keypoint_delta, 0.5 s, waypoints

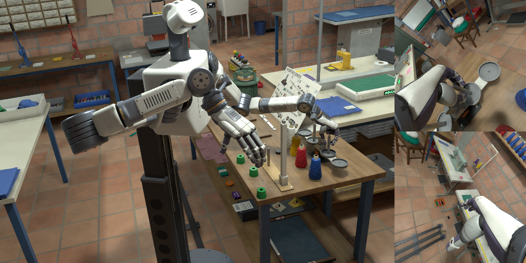R 71 500 861, 0 100 -1, 82 0 -57, 96, tips 15 -12 123, 21 106 124, 4 106 125, -13 107 122, -28 104 102. L 530 859 1523, 0 100 -1, -99 0 12, 16, tips 15 -31 124, 24 -63 126, 6 -62 125, -10 -39 65, -21 -39 60. Base. Camera 976, -4 44 90, 100 10 0

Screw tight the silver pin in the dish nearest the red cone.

R500501499t500500500 L500501500516499462485500540t500500500i500500500m500500500r500500500l500500499 B500500500
